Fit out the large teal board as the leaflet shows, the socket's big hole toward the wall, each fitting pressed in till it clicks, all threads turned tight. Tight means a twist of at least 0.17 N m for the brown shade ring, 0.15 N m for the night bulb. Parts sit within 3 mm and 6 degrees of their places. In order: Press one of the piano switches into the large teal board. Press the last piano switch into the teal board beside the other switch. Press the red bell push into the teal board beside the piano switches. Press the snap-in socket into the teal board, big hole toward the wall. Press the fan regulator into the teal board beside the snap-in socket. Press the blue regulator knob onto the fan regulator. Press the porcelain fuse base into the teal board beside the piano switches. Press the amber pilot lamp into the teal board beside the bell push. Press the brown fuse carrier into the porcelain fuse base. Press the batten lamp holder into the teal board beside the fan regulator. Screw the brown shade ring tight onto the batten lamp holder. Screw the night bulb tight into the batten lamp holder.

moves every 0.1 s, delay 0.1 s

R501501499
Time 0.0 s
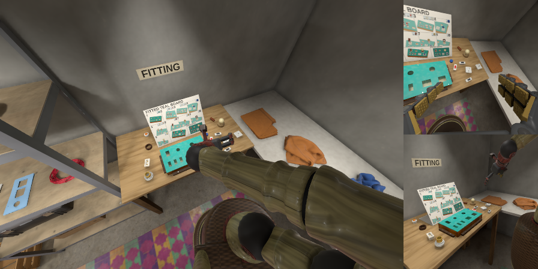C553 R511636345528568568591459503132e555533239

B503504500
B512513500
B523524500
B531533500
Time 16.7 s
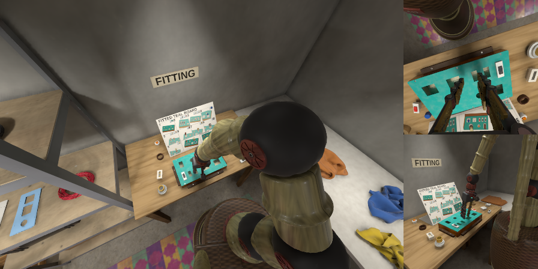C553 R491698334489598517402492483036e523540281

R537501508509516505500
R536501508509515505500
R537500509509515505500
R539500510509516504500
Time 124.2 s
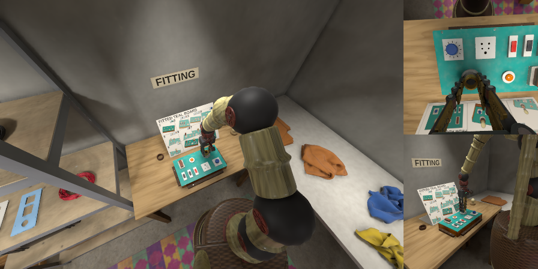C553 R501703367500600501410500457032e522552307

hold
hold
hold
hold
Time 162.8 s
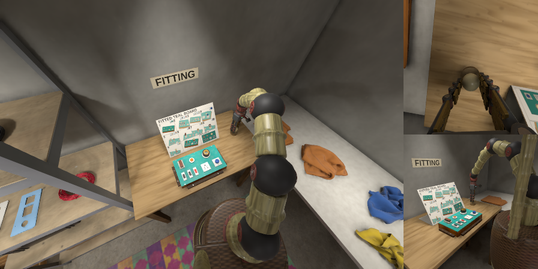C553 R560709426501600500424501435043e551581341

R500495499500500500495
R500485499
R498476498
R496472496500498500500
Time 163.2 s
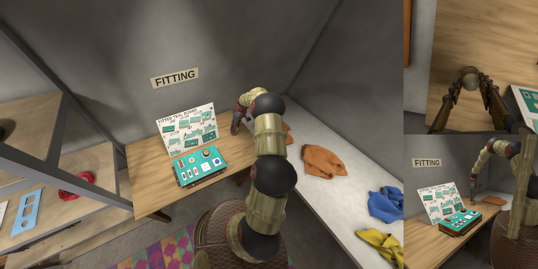C553 R560706426501600500424501435043e551579340

R490471489500494500500
R481472481500489500500
R474474475499485500500
R473477473499483500500
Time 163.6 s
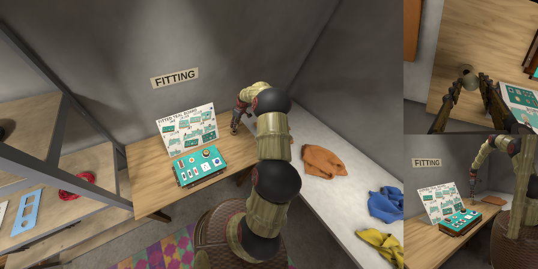C553 R556694422501600501430502429042e548570333

R474481474499483501500
R474486474499483501500
R475490475499482500500
R475492475499482500500
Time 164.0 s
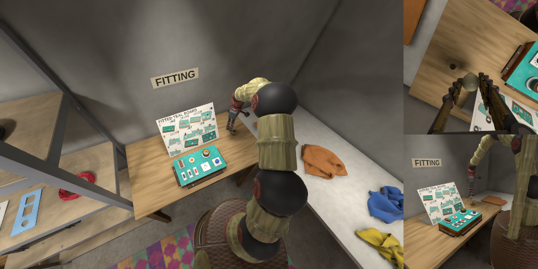C553 R544686411500600501450501413042e542559324

R475493476500483500500
R476496475500483500500
R476498475499482501500
R476499476499482501500
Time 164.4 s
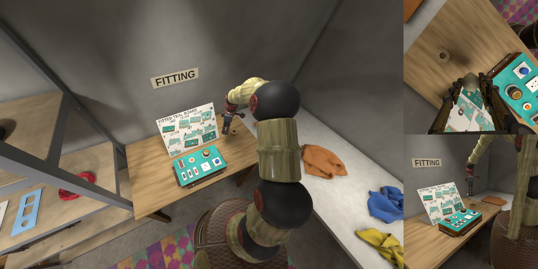C553 R534683400501600501475501403042e538553315

R476500476500483500500
R475500474500483500500
R475500473499483500500
R474500474499483501500
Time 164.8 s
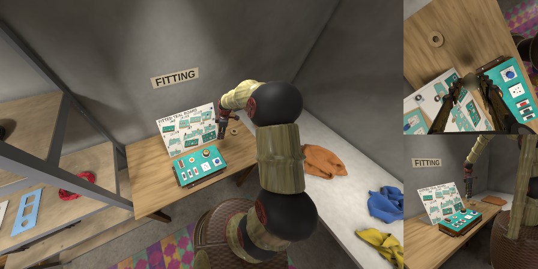C553 R523682390501600501501501400042e533549308

R473501472499483501500
R471501470500483501500
R470501470500483500500
R472502471500485500500
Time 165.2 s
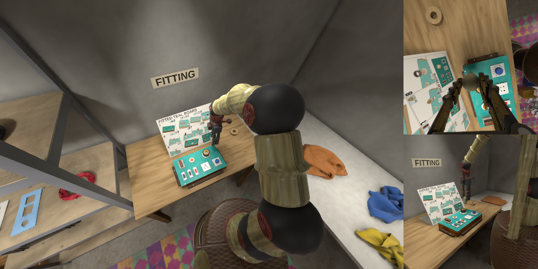C553 R511682378501600501527501404042e529546301

R477505476499490501500
R485508483499494501500
R493508491
hold
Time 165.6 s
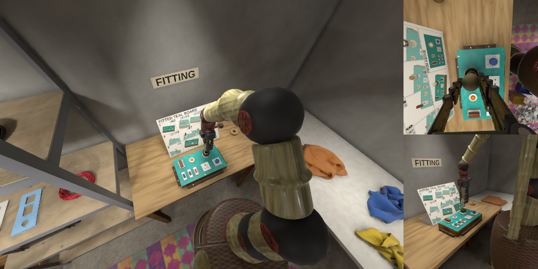C553 R501684368501600501542500409042e525545297

R500501499
hold
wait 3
R502501500
hold
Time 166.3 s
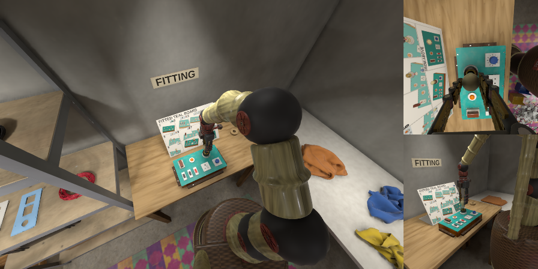C553 R500685367500600500543500410042e525545297

R502500499
hold
R501500499
hold
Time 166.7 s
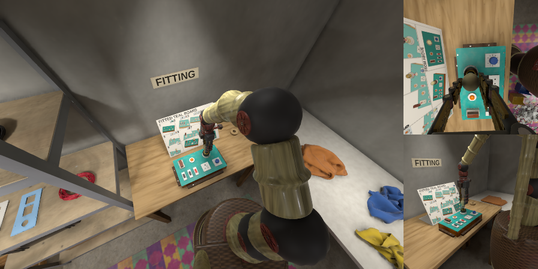C553 R501685367500600500543500410042e525545297

R501503499
R501504499
R501505499
R501505499
